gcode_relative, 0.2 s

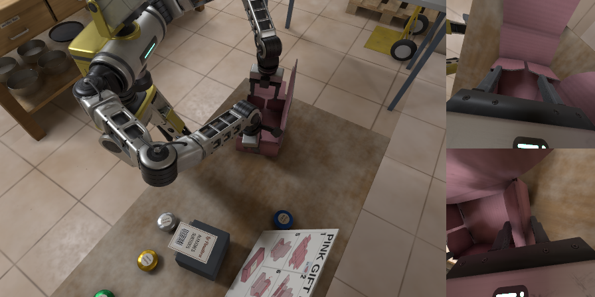R 492 -85 46, 19 24 -95, 9 -97 -23, 40. L 472 110 82, 0 0 -100, 100 2 0, 76. Base. Camera 552 -661 846, -17 54 -82, 96 27 -2

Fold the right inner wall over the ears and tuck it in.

T1 G91 G1 X2.6 Y-5.2 Z-6.1 A-6.3 B-8.0 C-1.5 S28.5
T2 G91 G1 X0.0 Y0.0 Z0.0 A0.0 B0.0 C0.0 S76.1
